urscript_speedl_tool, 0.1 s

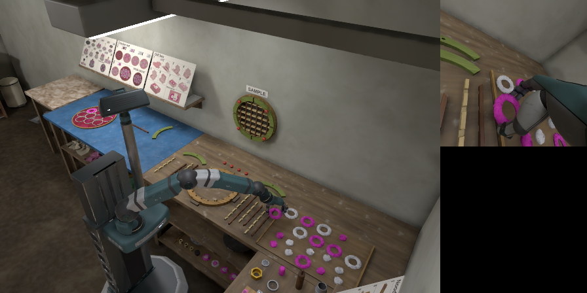R 287 1317 1195, 1 100 0, 99 -1 15, 66, tips 15 7 125, 24 88 126, 6 89 126. Base. Camera 1393, -1 59 81, 100 1 0

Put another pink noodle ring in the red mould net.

speedl(in_tool([0.151, -0.171, -0.027, 0.05, -0.02, -0.21]), a=5)
rq_move(119)
set_thumb([0.000, 0.000, 0.000])
set_index([0.000, 0.000, 0.000])
set_middle([0.000, 0.000, 0.000])
set_base([0.000, 0.000, 0.00])
